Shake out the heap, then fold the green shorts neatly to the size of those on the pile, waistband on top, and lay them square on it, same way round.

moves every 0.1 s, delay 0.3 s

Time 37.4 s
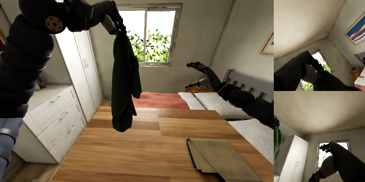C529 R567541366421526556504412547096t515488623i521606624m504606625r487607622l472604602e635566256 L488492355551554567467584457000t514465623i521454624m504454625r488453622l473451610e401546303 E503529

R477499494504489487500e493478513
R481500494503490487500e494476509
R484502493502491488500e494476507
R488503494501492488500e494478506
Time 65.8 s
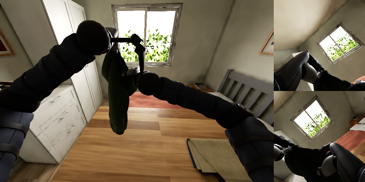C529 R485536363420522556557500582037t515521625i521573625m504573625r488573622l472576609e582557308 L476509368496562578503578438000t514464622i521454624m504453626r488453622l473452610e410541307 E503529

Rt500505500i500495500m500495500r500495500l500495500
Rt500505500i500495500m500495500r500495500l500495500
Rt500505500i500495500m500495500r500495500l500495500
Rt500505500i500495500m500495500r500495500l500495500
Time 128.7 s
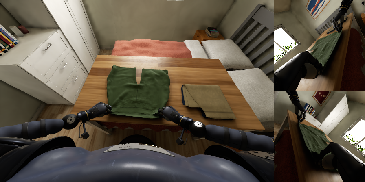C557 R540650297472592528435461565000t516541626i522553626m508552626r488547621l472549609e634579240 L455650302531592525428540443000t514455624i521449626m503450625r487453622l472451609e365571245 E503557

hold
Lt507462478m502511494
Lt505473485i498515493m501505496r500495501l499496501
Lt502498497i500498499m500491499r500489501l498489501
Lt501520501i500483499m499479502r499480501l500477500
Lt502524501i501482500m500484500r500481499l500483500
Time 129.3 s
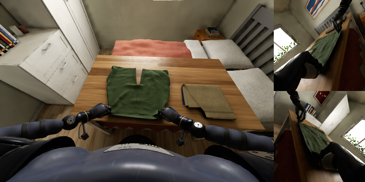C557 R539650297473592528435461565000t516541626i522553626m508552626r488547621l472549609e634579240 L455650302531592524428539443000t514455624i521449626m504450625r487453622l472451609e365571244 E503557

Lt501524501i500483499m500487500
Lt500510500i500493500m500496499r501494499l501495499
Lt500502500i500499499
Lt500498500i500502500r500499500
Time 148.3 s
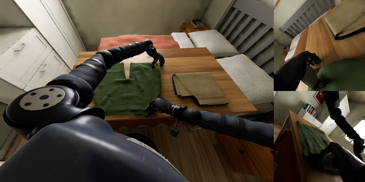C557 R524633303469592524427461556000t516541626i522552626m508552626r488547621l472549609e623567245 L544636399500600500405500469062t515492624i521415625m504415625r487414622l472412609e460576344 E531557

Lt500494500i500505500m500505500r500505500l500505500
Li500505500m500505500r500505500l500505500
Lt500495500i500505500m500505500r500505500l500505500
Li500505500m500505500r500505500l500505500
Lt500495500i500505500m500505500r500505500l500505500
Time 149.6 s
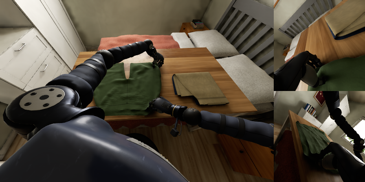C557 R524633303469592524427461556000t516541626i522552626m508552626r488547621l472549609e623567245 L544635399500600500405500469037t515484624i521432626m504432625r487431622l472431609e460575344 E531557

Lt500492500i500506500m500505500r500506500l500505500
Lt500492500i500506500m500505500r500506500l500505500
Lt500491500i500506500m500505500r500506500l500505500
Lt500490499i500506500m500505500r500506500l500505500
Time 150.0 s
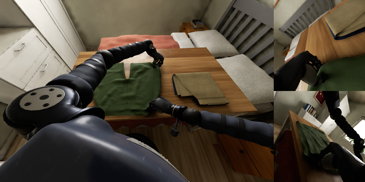C557 R524633303469592524427461556000t516541626i522552626m508552626r488547621l472549609e623567245 L544635399500600500405500469027t515480625i521439626m504438625r487437622l472437609e460575344 E531557

Lt500495499i500507499m500506500r500506500l500505500
Li500507499m500506500r500506500l500505500
Li500506498m500506499r500506500l500505500
Lm500506500r500505499l500505500
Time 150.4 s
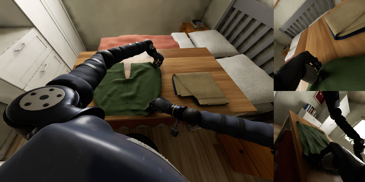C557 R524633303469592524427461556000t516541626i522552626m508552626r488547621l472549609e623567245 L544635399500600500405500469015t516475625i521446626m504444626r487444622l472443609e460575344 E531557

Lt501481495i499507497m500504498
Lt503465488i498513494m500507496
Lt505455480i497519490m501509494
hold
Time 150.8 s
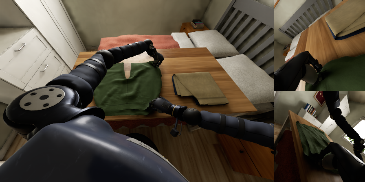C557 R524633303469592524427461556000t516541626i522552626m508552626r488547621l472549609e623567245 L544635399500600500405500469007t516475625i521454624m504451625r487452622l472449609e460575344 E531557

Lt505458479m501510494
Lt505458479
Lt505458479m500511494
Lm502512494
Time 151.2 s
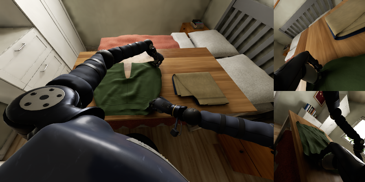C557 R524633303469592524427461556000t516541626i522552626m508552626r488547621l472549609e623567245 L544635399500600500405500469001t516469624i521454624m506452625r487453621l472451609e460575344 E531557

Lt505457479
hold
R500499501 L499501500
R499496501499499499500 L497494500e495494503
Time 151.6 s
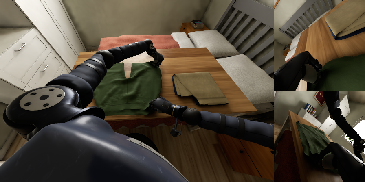C557 R524633303469592524427461556000t516541626i522552626m508552626r488547621l472549609e623567245 L544635399500600500405500469000t516469624i521453625m502453625r487453621l472451609e460575344 E531557

R497492500499498498500 L495487500
R496489500499497498500 L493481500
R496488499498497498500 L492478500
R496487499498497498500 L492477500
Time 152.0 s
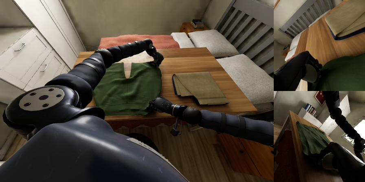C557 R523631303470592523426462556000t516541626i522552626m508552626r488547621l472549609e622566246 L543633399500600500405500469000t516468625i522452625m503453625r487453621l472451609e459574345 E531557

R495487500499497498500 L490477499
R494487500499497498500 L488476499
R492487499498496498500 L485476500501500499500
R490486499498496498500 L482476499501500498500
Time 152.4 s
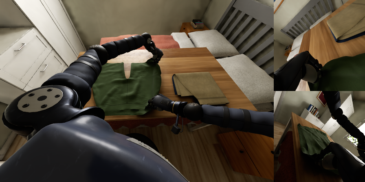C557 R522626303472594520423465554000t516541626i522552626m508552626r488547621l472549609e621557251 L540624399500600500405500469000t516468625i522452625m503453625r487453621l472451609e454570346 E531557

R488485500499496498500 L478475499
R486485500499495498500 L476475499500500499500e475488498
R485486499499495498500 L476477499500500498500e476488498
R485487499499496498500 L474479499
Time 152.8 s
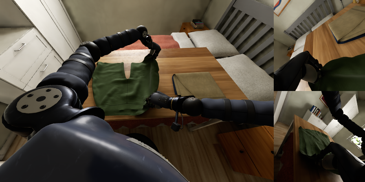C557 R518620302474595517419469550000t516541626i522552626m508552626r488547621l472549609e617546256 L533614398502600501405502469000t516468625i522452625m503453625r487453621l472451609e445567346 E531557

R484488499499496498500 L473481498500500499500
R481489500499495498500 L470483498500500498500
R479490500498495497500 L467485498
R476490499498495497500 L463486498500500499500
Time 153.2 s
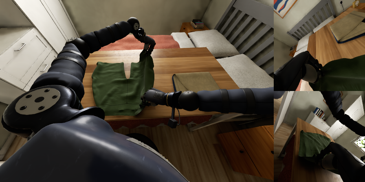C557 R512614302476596513415472545000t516541626i522552626m508552626r488547621l472549609e611536263 L522604398504600502405504469000t516468625i522452625m503453625r487453621l472451609e434562345 E531557

R474490498499494497500 L461487498
R473490499499494497500 L459487498500500499500
R473491499499495497500 L460488498
R474492498499495497500 L461489498501501499500
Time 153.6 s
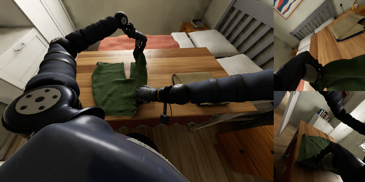C557 R502610302479597509411477539000t516541626i522552626m508552626r488547621l472549609e600525269 L507597397506600502405507469000t516468625i522452625m503453625r487453621l472451609e422560341 E531557

R476493498499495497500 L464490498501501499500
R480493499499495497500 L470491498500500499500
R485495499499495498500 L477493499500500499500
R492497500499497499500 L488496499
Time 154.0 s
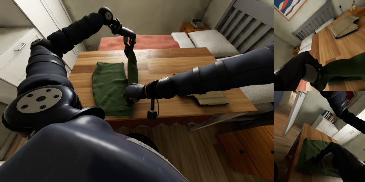C557 R491607301483598506407482532000t516541626i522552626m508552626r488547621l472549609e584515275 L489592396508600503405509469000t516467625i522452625m503453625r487453621l472451609e410557334 E531557

hold
hold
R502500499
L500500500
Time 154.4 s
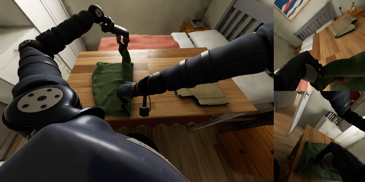C557 R486605301486599504405485527000t516541626i522552626m508552626r488547621l472549609e572508275 L481590396510599503405510470000t516467625i522452625m503453625r487453621l472451609e404556330 E531557

hold
Li496523488
hold
hold
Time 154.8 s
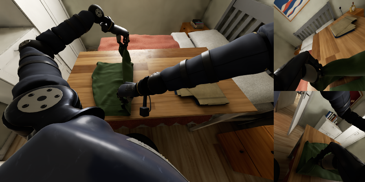C557 R486605301486599504405485527000t516541626i522552626m508552626r488547621l472549609e572508275 L481590396509600503405510470000t516467625i522452625m503453625r487453621l472451609e403556330 E531557

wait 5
L501499500
R501499500 L503499500 B500500502
R502499500500501500500 L504500500 B500500504
R502500500 L503500500 B500500507
R502500499 L504500500500501500500 B500500509
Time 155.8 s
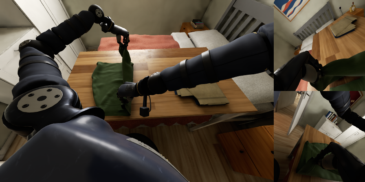C557 R486605301486599504405485527000t516541626i522552626m508552626r488547621l472549609e572508275 L481590396509600503405510470000t516468625i522452625m503453625r487453621l472451609e403556330 E531557

R503500500500501500500 L507499500 B500500511
R504500500 L510499500500502500500e506497505 B500500513
R505500499500502500500 L513499501500502500500 B500500514
R507500500500502500500 L515499501500502500500 B500500516
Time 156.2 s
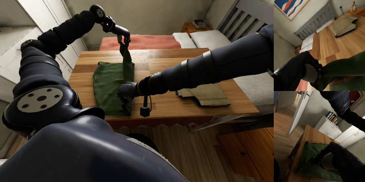C557 R486605301485599504405485528000t516541626i522552626m508552626r488547621l472549609e573508275 L483590396509600503405510470000t516468625i522452625m503453625r487453621l472451609e404556331 E531557

R508500500500503500500 L517500500500503500500 B500500517
R509500500500503500500 L518500500500503500500 B500500519
R509499500500503500500 L521500500500503500500 B500500520
R510499500500503499500 L522499500500504500500 B500500521
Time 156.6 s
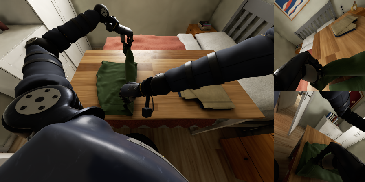C557 R489605302485599505406485531000t516541626i522552626m508552626r488547621l472549609e576509274 L488590396509600503404510473000t516468625i522452625m503453625r487453621l472451609e408556333 E531557

R511500499500504499500 L524499499501504500500 B500500521
R512500499500504500500 L525499499501504500500 B500500522
R512500499500504500500 L526500498500504500500 B500500523
R513500499500504500500 L527500498500504500500 B500500524
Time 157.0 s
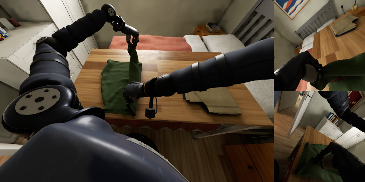C557 R493605302486599505408485535000t516541626i522552626m508552626r488547621l472549609e580509273 L497590396509600502403509478000t516468625i522452625m503453625r487453621l472451609e415557337 E531557

R512500499499504500500 L527499498500504499500 B500500524
R512500498499505500500 L528499497500505499500 B500500524
R513499498500505500500 L528499496500505500500 B500500523
R514500498500505500500 L529500495500505500500 B500500523
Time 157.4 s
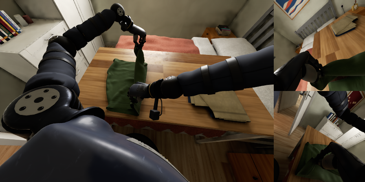C557 R498605302486599507410485541000t516541626i522552626m508552626r488547621l472549609e586511271 L509590396509600502402509484000t516468625i522452625m503453625r487453621l472451609e423558341 E531557

R514500498500504500500 L529500495500505500500e523496507 B500500523
R512500498500504500500 L528499495501504500500e522497506 B500500522
R511500497500504500500 L526499495501504500500e522499505 B500500521
R512500497500504500500 L525500494500504500500 B500500520
